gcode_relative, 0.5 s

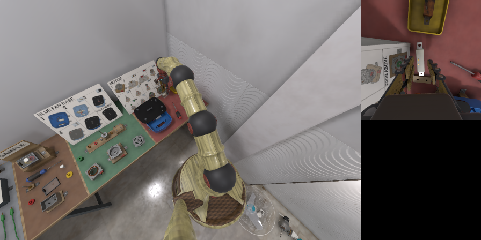R 829 48 877, 0 0 -100, -85 -53 0, 36. Camera 45 171 1704, 47 -16 -87, -32 -95 0

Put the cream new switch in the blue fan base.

G91 G1 X-0.6 Y-0.6 Z-18.8
